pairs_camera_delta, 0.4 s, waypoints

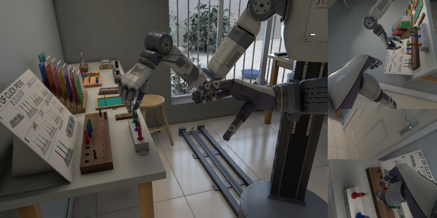R -99 -5 780, -19 86 47, -55 30 -78, 6, tips 15 32 124, 16 62 125, 7 44 72, -10 40 65, -22 40 58. L 115 18 572, -81 58 4, 49 72 -49, 96, tips 15 12 123, 21 -106 124, 4 -106 125, -13 -107 122, -28 -104 102. Base. Camera 453, -4 -92 -39

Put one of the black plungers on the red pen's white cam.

R: position x=-93 y=+25 z=-68 rotation rx=-4.0 ry=+9.8 rz=-4.2 grip=+1 thumb thumb_x=+0 thumb_y=+1 thumb_z=+0 index index_x=+0 index_y=+0 index_z=+0 middle middle_x=+0 middle_y=+0 middle_z=+1 ring ring_x=+0 ring_y=+0 ring_z=+0 little little_x=+1 little_y=-1 little_z=+1 | L: position x=-1 y=+1 z=+0 rotation rx=+0.0 ry=+0.0 rz=+0.0 | base forward=+0 left=+0 turn_left=+0.0
